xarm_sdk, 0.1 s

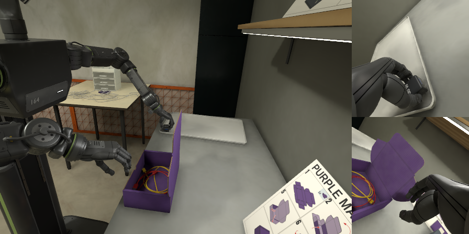R 464 -185 1040, 29 18 -94, 79 50 34, 26, tips 13 20 105, 18 58 106, 3 58 106, -11 59 102, -23 61 91. L 455 450 850, 0 0 -100, -97 -24 0, 29, tips 14 -18 104, 18 -60 105, 3 -60 105, -11 -60 102, -23 -59 92. Base. Camera 687 -594 1392, -15 90 -40, 98 18 3
right.set_servo_cartesian([463.6, -185.1, 1040.2, 160.0, 0.1, 122.5])
right.set_gripper_position(269)
right.move_thumb(12.5, 20.2, 104.7)
right.move_index(17.6, 58.3, 105.6)
right.move_middle(3.3, 58.5, 105.5)
right.move_ring(-10.7, 59.2, 102.4)
right.move_little(-23.2, 60.5, 91.4)
left.set_servo_cartesian([455.2, 450.3, 850.3, 179.9, 0.3, -76.4])
left.set_gripper_position(307)
left.move_thumb(13.7, -18.4, 104.3)
left.move_index(17.8, -59.9, 105.5)
left.move_middle(3.3, -60.3, 105.2)
left.move_ring(-10.9, -60.2, 102.0)
left.move_little(-22.9, -59.0, 91.6)
base.move(0.0, 0.0, 0.0)

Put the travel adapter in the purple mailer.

right.set_servo_cartesian([463.4, -185.2, 1040.4, 160.0, 0.1, 122.5])
right.set_gripper_position(272)
right.move_thumb(12.7, 20.4, 104.6)
right.move_index(17.6, 58.3, 105.5)
right.move_ring(-10.7, 59.2, 102.3)
right.move_little(-23.1, 60.6, 91.4)
left.set_servo_cartesian([455.3, 446.5, 905.4, 180.0, 0.3, -76.4])
left.set_gripper_position(153)
left.move_thumb(13.8, -36.2, 99.7)
left.move_index(17.5, -49.2, 103.2)
left.move_middle(3.4, -55.8, 104.1)
left.move_ring(-10.7, -58.1, 101.5)
left.move_little(-23.3, -58.1, 91.5)
base.move(0.0, 0.2, 0.0)
